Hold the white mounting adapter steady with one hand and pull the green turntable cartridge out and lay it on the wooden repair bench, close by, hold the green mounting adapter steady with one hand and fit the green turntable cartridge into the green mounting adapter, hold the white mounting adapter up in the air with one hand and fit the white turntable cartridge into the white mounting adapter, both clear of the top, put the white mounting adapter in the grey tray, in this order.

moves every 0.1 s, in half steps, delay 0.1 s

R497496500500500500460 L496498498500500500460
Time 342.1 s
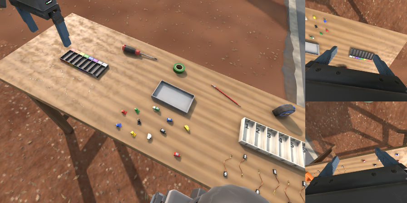C558 R526601242500600500410500543110e570597136 L435582352500600500410500543110e326578313

R497498502500502500460 L499498498500502500460
R497500505500504500460e500496510 L503502498499504498460e510492500
R497508522502512503500e503484513 L519512495499512496460e509480498
R499516544505522506500e503474520 L537526492498522494460e514470499
R497532571506536511500e501472537 L560546489497536490460e526466497
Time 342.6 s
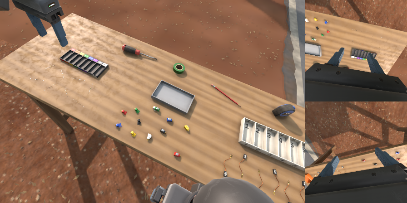C558 R526602245498600501412498548110e570595136 L437584351501600500412501548060e325576313

R498540591506546513500e496486554 L577558488496544488473e541484501
R496546602505552516460e489516570 L586566486496550485500e560516496
R497550609504556518460e482536578 L593572483498554484500e573542496
R498550608502556519471 L593572485499554483500e573546493
R497548609502556519500 L593570483501554482500
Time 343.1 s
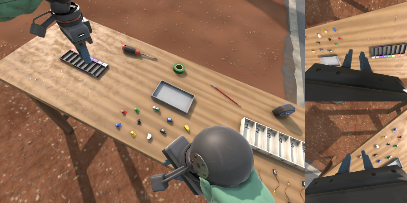C558 R526614270487599506441487580024e569594148 L459601348511599494440511579022e334575313

R497548609500556520500 L592568481502554480500
R495548611499554521500 L592570481504554479500
R497550609499554521500 L593572483504554479500
R497550609497554522500 L593572483505554478500e590562475
R497550609493554523500 L595572481508554478500
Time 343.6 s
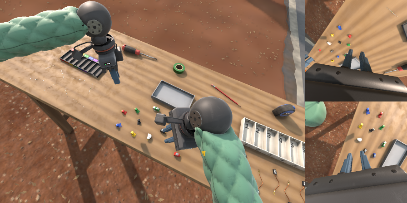C558 R526629301471595515494483598024e560606171 L486622344523596487492516598022e355590309

R497548609493554523500 L593570483508552478500
R496548608493552523500 L592568484510550477500
R496546602490548523500 L589566484510548477500
R495542591490542520500 L580562483511544479500
R496536569492534516500 L563552486509536483500
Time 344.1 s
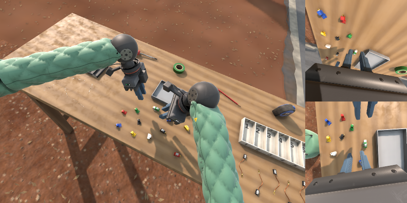C558 R526641326460590520535495594024e551611187 L508639341533593481534507594022e370599303

R498528542496522511500 L541540491507524487500
R498520520499512506500 L521526494504512492500
R498512507 L508516497
L500508497e526500487
R497500500 L497502500
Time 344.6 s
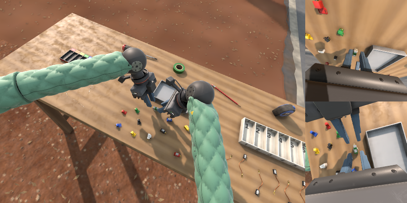C558 R526647334457587523548500588024e545615195 L516648339537591480548500588022e379604298

hold
hold
hold
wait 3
R496494498 L496494498
R496492498 L495492497
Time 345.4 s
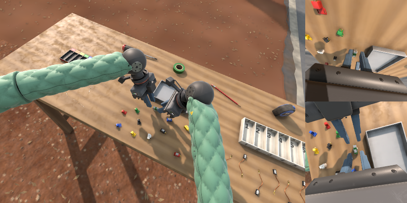C558 R526648334457587523548500588024e545615195 L516648339537591480548500588022e379603298

hold
hold
hold
R496498498 L498498497
R494502499 L500500497
R493508501 L502508496
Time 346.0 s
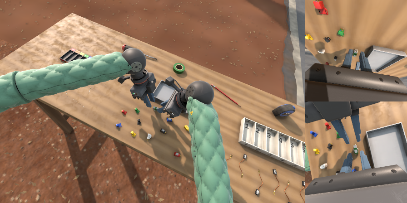C558 R525648334457587523548500588024e545615195 L516648339537591480548500588022e379604298

R490514503 L505514493500502500500
R490518503 L507520492
R490518503499502498500 L509516493
R492512503 L505510493
R494504502 L502502496
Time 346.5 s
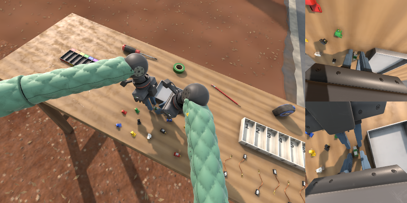C558 R524653335458588523548500588024e544617195 L518653338537591479548500587022e381606297

L497500500
R496496498500500500476 L497498500502500499478
hold
hold
hold
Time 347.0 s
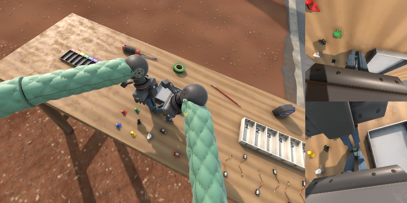C558 R523653335458588523548500587011e543617195 L518653338537591480548500587009e381606297

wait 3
R499496498
R503496498500500497500
R505496496
R508496494
R511496491
R511496491499500498500
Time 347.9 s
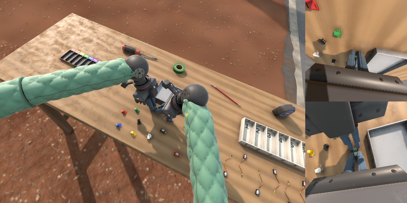C558 R525653334458588523548500588011e544617195 L519653338538590480548499587009e381606297

R510496490
R498496484500500500500
R489496476
R482496471501500502500
R481496472
